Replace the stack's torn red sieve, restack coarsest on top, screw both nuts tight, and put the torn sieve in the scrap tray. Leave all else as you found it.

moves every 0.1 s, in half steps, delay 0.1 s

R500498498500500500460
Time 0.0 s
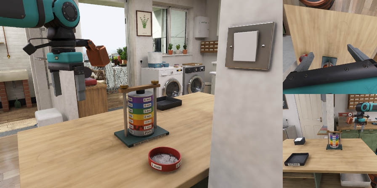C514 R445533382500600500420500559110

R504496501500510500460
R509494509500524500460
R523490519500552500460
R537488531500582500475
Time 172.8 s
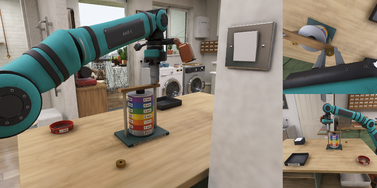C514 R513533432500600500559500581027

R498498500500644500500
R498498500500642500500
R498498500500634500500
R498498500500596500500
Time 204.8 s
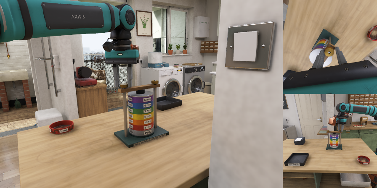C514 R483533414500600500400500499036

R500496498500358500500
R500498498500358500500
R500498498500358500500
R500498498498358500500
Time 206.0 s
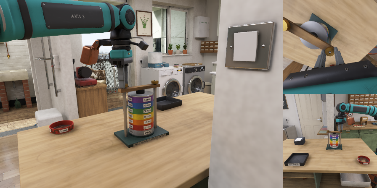C514 R483533414500600500460500408027

R500498498500642500500
R500498498500644500500
R500498498500642500500
R498498498502642500500
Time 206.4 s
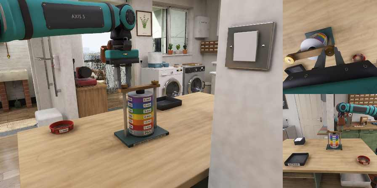C514 R483533414500600500406500467027

R498498498502642500500
R498498498502642500500
R498498498500642500500
R498498498500642500500
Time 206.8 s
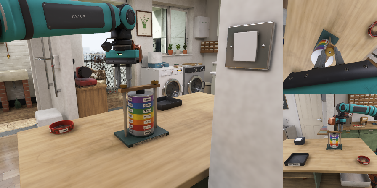C514 R483533414500600500411500546027

R498498498500644500500
R498498498500644500500
R498498498500642500500
R498498498500642500500
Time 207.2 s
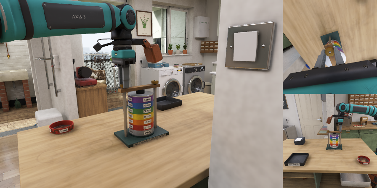C514 R483533414500600500474500597027

R498498498500642500500
R498498498500642500500
R498498498500642500500
R498498500500642500500
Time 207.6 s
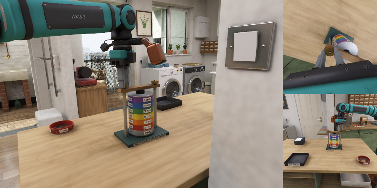C514 R483533414500600500553500585027

R498498500500642500500
R498498500500642500500
R498498500500644500500
R498498500500642500500
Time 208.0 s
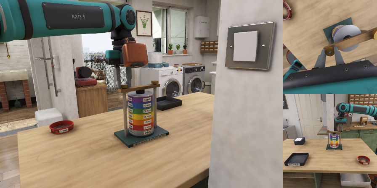C514 R483533414500600500598500519027

R498498500500614500500
R498498500500570500500
hold
hold
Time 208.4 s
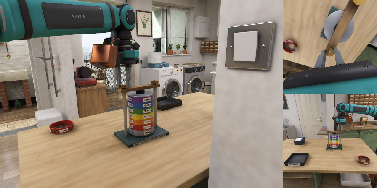C514 R483533414500600500592500461027

hold
hold
R498498500500454500510
R498498500500408500509
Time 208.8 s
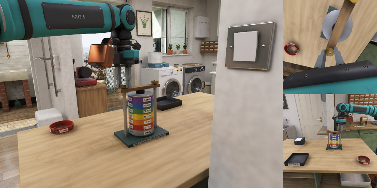C514 R483533414500600500591500459031

R500498498500372500500
R500496498500360498500
R500496498500358498500
R498498498500358498500
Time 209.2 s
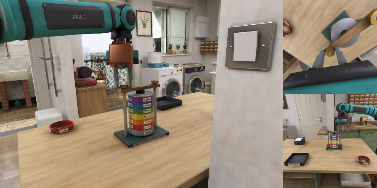C514 R483533414500600500596500527036

R498498498500358500500
R498498498500358500500
R500498498500358500500
R500498498502358500500
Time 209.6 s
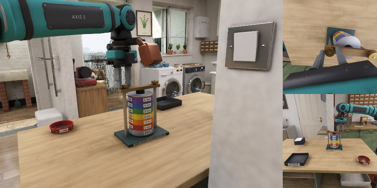C514 R483533414500600500546501589036

R500498498502356500500
R498496498502356500500
R498496498500358500500
R498496498500358500500
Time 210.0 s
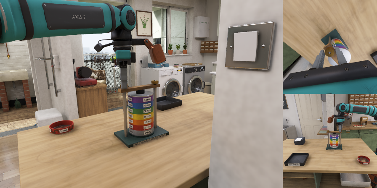C514 R483533414500600500465500594036

R500498498500358500500
R499498496502358500500
R499498496502358500500
R500498498500358500500
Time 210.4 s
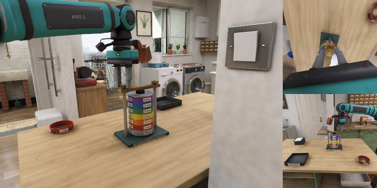C514 R483533414500600500408500539036

R498496498500358500500
R498498498500358500500
R498496498500358502500
R500496498500358500500
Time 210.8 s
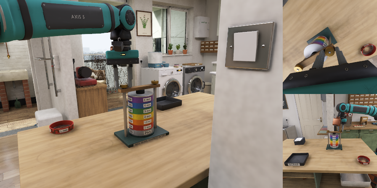C514 R483533414501600500409501459036

R500498498500358500500
R500498498500358500500
R498498498498360500500
R500496498498394500500
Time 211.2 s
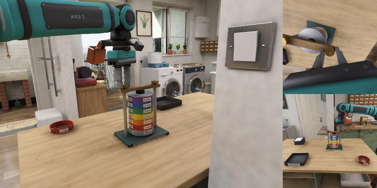C514 R483533414500600501467501405036

R500498498498442500480
R500498498500514500500
R498498498500576500500
R498498498500618500500
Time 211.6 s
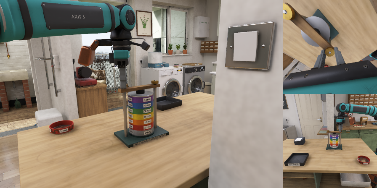C514 R483533414500600500494500400029

R498498498500636500500
R498498498500642500500
R500498498500642500500
R500498498500642500500
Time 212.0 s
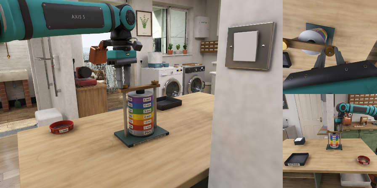C514 R483533414500600500426500432029

R500498498500642500500
R498498498500642500500
R498498498500642500500
R498498498500642500500
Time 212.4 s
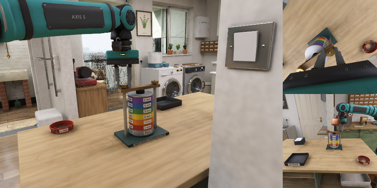C514 R483533414500600500400500507029

R498498498500642500500
R498498498500644500500
R498498498500644500500
R498498498500642500500
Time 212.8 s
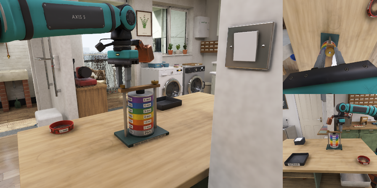C514 R483533414500600500438500578029

R498498498500642500500
R498498498500642500500
R498498498500642500500
R498498498500642500500
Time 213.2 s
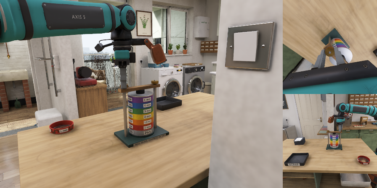C514 R483533414500600500515500599029

R498498498500642500500
R498498498500642500500
R498498498500642500500
R498498500500642500500
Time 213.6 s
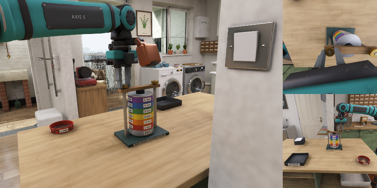C514 R483533414500600500582500557029

R498498500500644500500
R498498500500642500500
R498498500500614500500
R498498500500570500500
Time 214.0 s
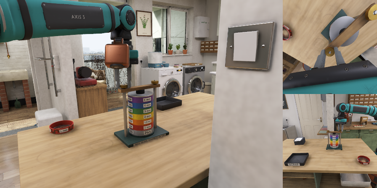C514 R483533414500600500598500479029

hold
hold
hold
hold
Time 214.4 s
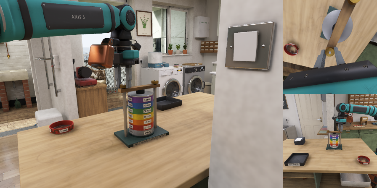C514 R483533414500600500591500459029

R498498498500454500510
R498498498500408500507
R500498498500372500500
R500496498500360500500
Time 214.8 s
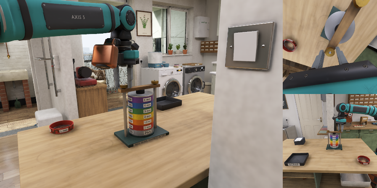C514 R483533414500600500599500487036

R500496498500358500500
R498498498500358498500
R498498498500358498500
R498498498502358498500
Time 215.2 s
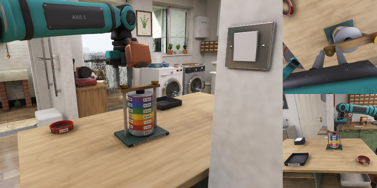C514 R483533414500600500577500563036

R500496498500356500500
R500498498500356500500
R500498498500358500500
R498498498502358500500
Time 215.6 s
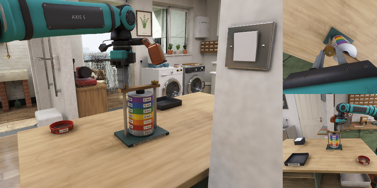C514 R483533414500600499506501600036

R498496498502358500500
R498496498502358500500
R500498498500358500500
R500498498500358500500
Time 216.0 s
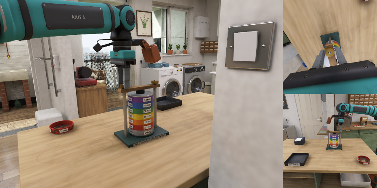C514 R483533414500600500431500572036

R500498498500358500500
R500496498500358500500
R498496498500358500500
R498498498500358502500
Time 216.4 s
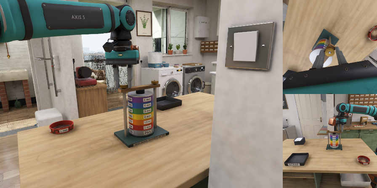C514 R483533414501600500400501499036

R498498498500358502500
R500498498500358502500
R500498498500358500500
R500496498500358500500
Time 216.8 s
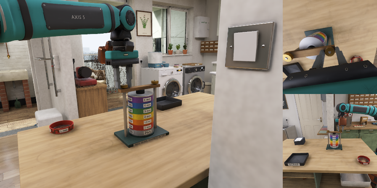C514 R483533414500600500432500426036

R500496498500360500500
R500496498500394500500
R500498498500442500480
R498498498500512500500
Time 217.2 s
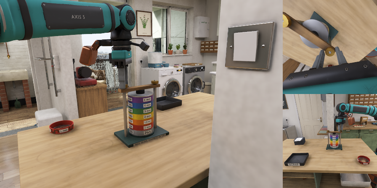C514 R483533414500600500498500400036

R498498498500574500500
R498498498500614500500
R498498498500634500500
R498498498500638500500
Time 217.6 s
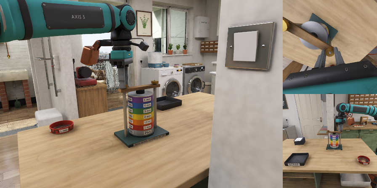C514 R483533414500600500461500408027

R498498498500638500500
R498498498500638500500
R498498500500638500500
R498498500500638500500
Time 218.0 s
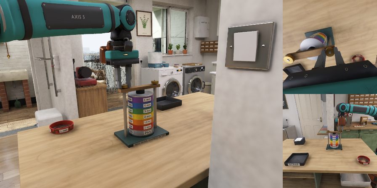C514 R483533414500600500407500464027

R498498500500638500500
R498498500500638500500
R498498500500640500500
R498498500500640500500
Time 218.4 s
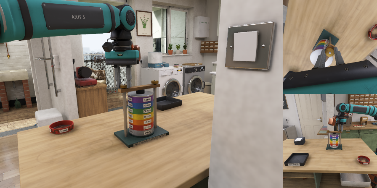C514 R483533414500600500409500541027

R498498500500638500500
R498498500500638500500
R500498500500638500500
R500498500502638500500
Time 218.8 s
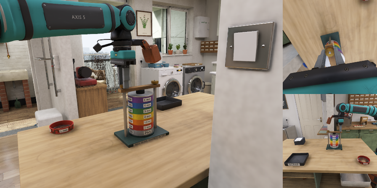C514 R483533414500600500466500594027

R500498498500638500500
R500498498500638500500
R498498498500640500500
R498498498500640500500
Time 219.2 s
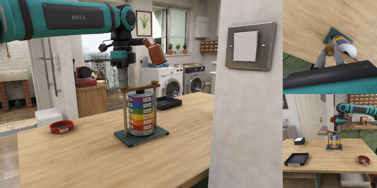C514 R483533414500600500543500590027

R498498498500640500500
R500498498500640500500
R500498498500640500500
R500498498500608500500
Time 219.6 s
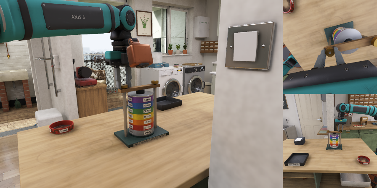C514 R483533414500600500594500533030

hold
hold
hold
R498498498500502500500
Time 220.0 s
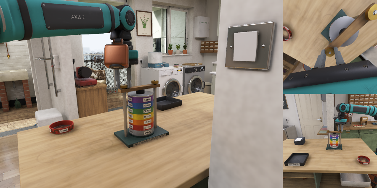C514 R483533414500600500600500497027

hold
hold
hold
R498498498500540500500
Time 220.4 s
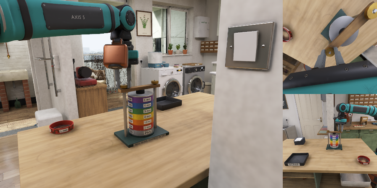C514 R483533414500600500600500495027

R498498498500576500500
R498498498500576500500
R498498498500552502500
R498498498500522502500
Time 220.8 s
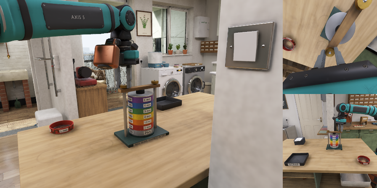C514 R483533414501600500593499464029

hold
hold
hold
R498498498500502500515
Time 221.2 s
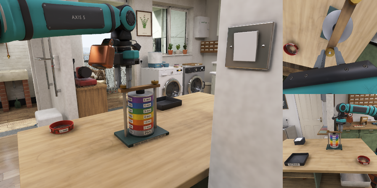C514 R483533414500600500592500460029

hold
hold
hold
R500490498500494500500
R500478498500484500500
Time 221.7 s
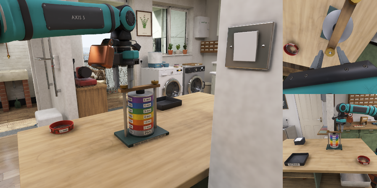C514 R483533414500600500591500459044

R498462498500468500500
R494450499500452500500
R479450505500438500540
R454464515500426500540
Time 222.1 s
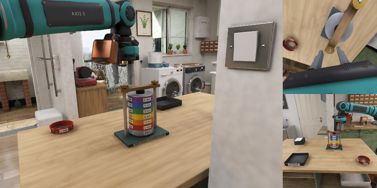C514 R482527414500600500597500478044

R425486525500414500540
R404506532500400500540
R390528534500386500525
R382548537502374500500
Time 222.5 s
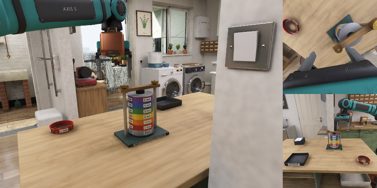C514 R471526418500600500596500528110

R378564538502366500500
R378574540500362500500
R378578540500360500500
R382584539500358500500
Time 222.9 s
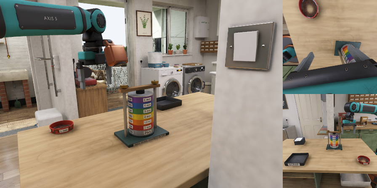C514 R451536425500600500550500587110

R384588537500358502500
R388592534500358502500
R390596534502358502500
R392598534502358502500
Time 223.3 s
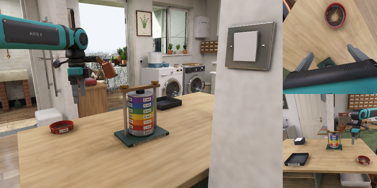C514 R432552432500600499470501595110

R398594533502364502500
R405584530502376500500
R423568525502398502500
R444548516502426502500
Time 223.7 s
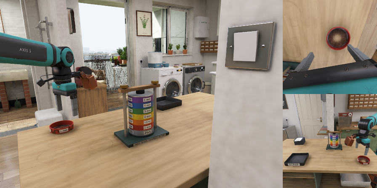C514 R415567438501600500412501548110

R467530509500456502500
R486512504500478500500
hold
hold
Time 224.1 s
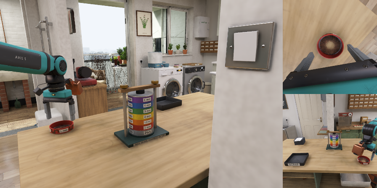C514 R409573440500600500403501523110

R500498498
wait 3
R501496496
R503496495
hold
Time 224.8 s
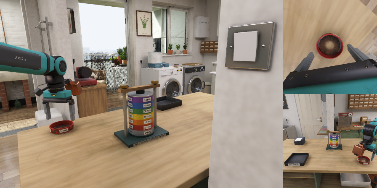C514 R409573440500600500403501522110

hold
hold
R500506498
R500516498
R500534498
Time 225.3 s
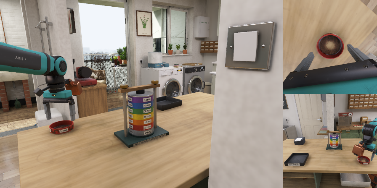C514 R409574439500600500403501522110

R500546498
R500544498
R500534498
R500518498
